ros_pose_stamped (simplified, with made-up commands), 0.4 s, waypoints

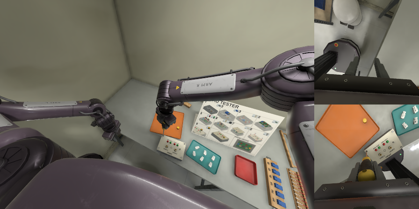R 421 91 210, -1 0 -100, -57 -82 1, 33. L 292 366 103, 0 0 -100, 99 12 0, 42. Base. Head 20 50. Camera 127 30 756, 60 22 -77, 34 -94 0
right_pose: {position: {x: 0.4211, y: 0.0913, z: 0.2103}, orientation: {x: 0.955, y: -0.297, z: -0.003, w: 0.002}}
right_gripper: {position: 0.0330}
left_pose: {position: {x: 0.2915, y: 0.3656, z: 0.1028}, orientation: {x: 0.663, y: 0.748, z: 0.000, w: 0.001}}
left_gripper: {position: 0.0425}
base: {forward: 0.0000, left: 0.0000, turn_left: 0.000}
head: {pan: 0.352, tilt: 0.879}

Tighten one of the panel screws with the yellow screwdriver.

right_pose: {position: {x: 0.4209, y: 0.0916, z: 0.2103}, orientation: {x: 0.988, y: 0.153, z: 0.000, w: 0.002}}
right_gripper: {position: 0.0005}
left_pose: {position: {x: 0.2915, y: 0.3657, z: 0.1028}, orientation: {x: 0.663, y: 0.748, z: 0.000, w: 0.001}}
